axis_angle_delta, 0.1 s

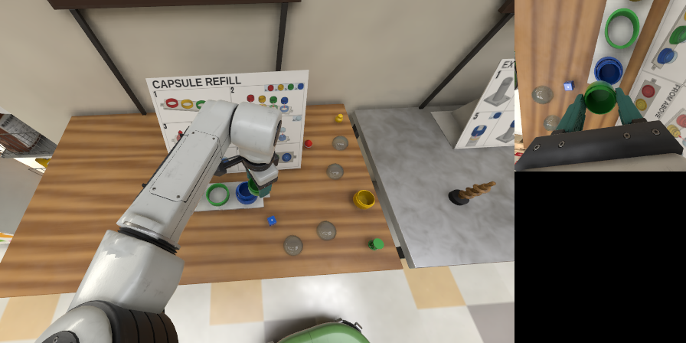R 725 117 111, 0 0 -100, 97 26 0, 54. Base. Head -15 62. Camera 504 179 608, 45 -12 -88, -26 -97 0

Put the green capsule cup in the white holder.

position: 1.5 5.2 -0.1; rotation: 0.57 -0.79 0.24 0.3; gripper: 4.9
base: 0.0 0.0 0.0
head: 0.0 -0.1
